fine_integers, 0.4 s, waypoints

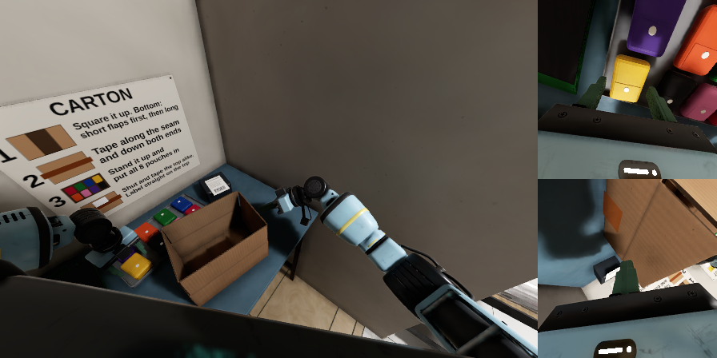R 500 94 144, -4 83 -55, -87 24 43, 0. L 288 501 54, 0 0 -100, 96 -29 0, 71. Base. Head 9 41. Camera 94 12 650, 74 11 -66, 15 -99 0
50006,9444,14361,-12499,20874,11513,0,28765,50100,5356,-25179,-18748,-17,7098,0,0,0,1487,7214

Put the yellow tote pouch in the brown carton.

50005,9444,14360,-12504,20866,11511,11,29585,49792,2840,-25129,-18829,-35,3998,1,2,1,1516,7227
